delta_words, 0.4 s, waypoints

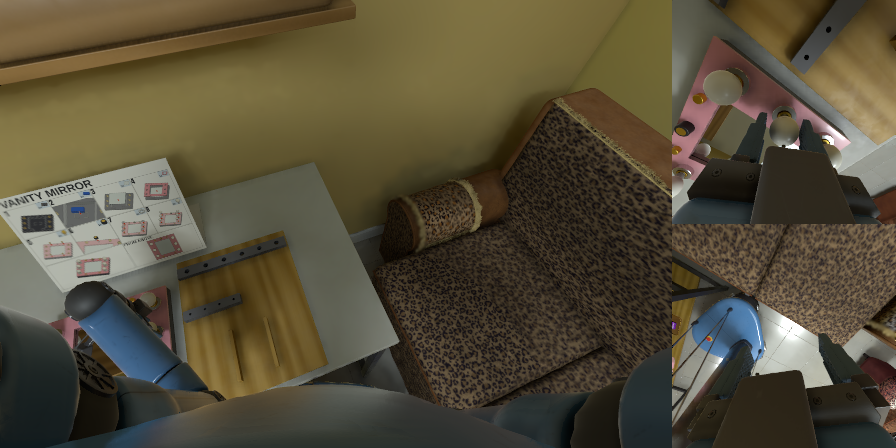R 511 767 -92, 0 100 0, 90 0 -44, 94. L -474 805 200, 0 100 0, 75 0 -66, 48. Base. Camera 884, 0 84 54, 100 0 0

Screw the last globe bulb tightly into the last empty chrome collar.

R right 0 L up 1 ccw 47 B500500500
